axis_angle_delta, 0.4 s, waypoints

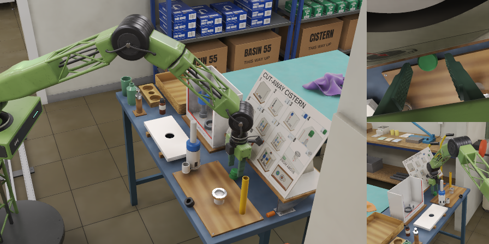R 1045 -83 822, -2 -1 -100, 48 -88 0, 59. Base. Camera 961 -1389 1908, -7 83 -56, 100 9 0

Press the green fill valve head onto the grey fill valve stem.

position: 0.0 0.0 -1.6; rotation: -0.08 -0.93 -0.36 0.1
base: 0.0 0.0 0.0
